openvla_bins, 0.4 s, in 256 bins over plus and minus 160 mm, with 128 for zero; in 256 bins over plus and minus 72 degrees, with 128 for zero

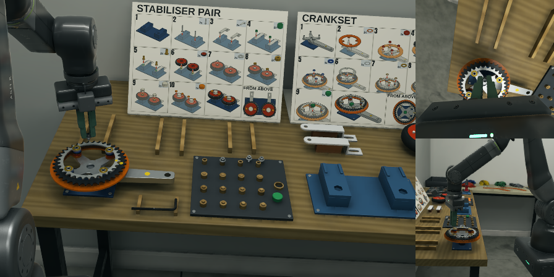R -264 -16 1100, -5 82 57, 94 -16 31, 8. Base. Camera 737, 5 -82 -57

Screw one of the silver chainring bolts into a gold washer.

108 135 128 128 125 126 1 128 128 128
